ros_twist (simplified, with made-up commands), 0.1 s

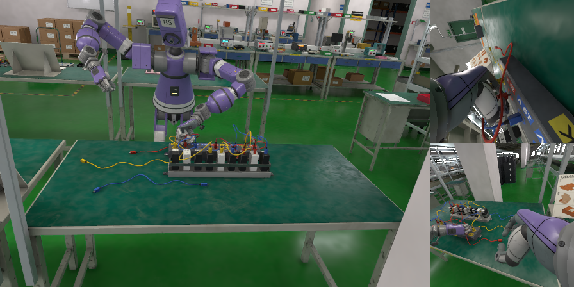R 406 -291 267, -5 63 -77, 100 3 -3, 9, tips 17 30 107, 18 64 108, 6 44 74, -10 40 66. L 580 52 63, 88 6 -47, -4 100 6, 1, tips 17 -34 106, 19 -57 108, 7 -45 63, -10 -44 55. Base. Camera 1967 -13 692, -90 14 -40, 12 99 7

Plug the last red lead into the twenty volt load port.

right_twist: {linear: {x: 0.000, y: 0.000, z: 0.000}, angular: {x: 0.00, y: 0.00, z: 0.00}}
right_gripper: {position: 0.009}
right_thumb: {thumb_x: 0.000, thumb_y: 0.000, thumb_z: 0.000}
right_index: {index_x: 0.000, index_y: 0.000, index_z: 0.000}
right_middle: {middle_x: 0.000, middle_y: 0.000, middle_z: 0.000}
right_ring: {ring_x: 0.000, ring_y: 0.000, ring_z: 0.000}
left_twist: {linear: {x: 0.003, y: 0.000, z: -0.010}, angular: {x: 0.00, y: 0.00, z: 0.00}}
left_gripper: {position: 0.000}
left_thumb: {thumb_x: 0.000, thumb_y: 0.000, thumb_z: 0.000}
left_index: {index_x: 0.000, index_y: 0.000, index_z: 0.000}
left_middle: {middle_x: 0.000, middle_y: 0.000, middle_z: 0.000}
left_ring: {ring_x: 0.000, ring_y: 0.000, ring_z: 0.000}
cmd_vel: {linear: {x: 0.000, y: 0.000}, angular: {z: 0.00}}
